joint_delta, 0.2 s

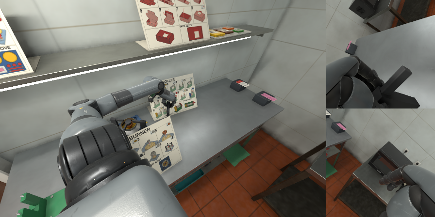R joints 45 99 -13 100 -85 83 -159, 511 -329 586, 0 0 -100, 100 0 0, 96, tips 17 -13 122, 29 106 123, 6 107 125, -18 107 121. L joints -12 68 8 94 85 -51 -53, 497 562 209, 17 22 -96, -78 62 1, 14, tips 16 -29 123, 25 -59 125, 6 -59 124, -13 -42 56. Torso joints 857. Base. Head 54 43. Camera 99 69 768, 43 60 -68, 81 -58 0

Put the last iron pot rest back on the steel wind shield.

R497502501501501498500500t500500500 L442500571474562466413486t505465485i498519492m500517491r500500501 B500500500
